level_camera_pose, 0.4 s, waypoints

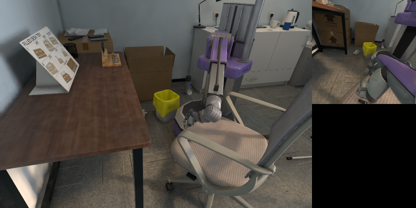R 181 664 853, -50 87 5, 8 -1 100, 6, tips 18 30 104, 18 65 105, 6 36 87, -9 31 79, -18 32 71. Base. Camera 1229, 1 52 85, 100 -3 0
R545666463450587505508499600006t500500500i500500500m500500500r500500500l500500500 B500500500

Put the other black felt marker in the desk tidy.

R565677455468595502506500600006
